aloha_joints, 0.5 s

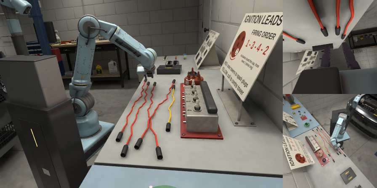R joints 73 12 25 120 37 53 60, 419 -261 76, 63 23 -74, -34 94 1, 30. Torso joints 301. Base. Camera -602 -761 409, 81 46 -37, 46 -88 -9
[1.283, 0.215, 0.430, 2.088, 0.646, 0.929, 1.052, 0.41, 0.301, 0.000, 0.000, 0.000]

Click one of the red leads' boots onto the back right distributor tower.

[1.263, 0.278, 0.511, 2.170, 0.802, 0.732, 1.029, 0.34, 0.300, 0.000, 0.000, 0.000]
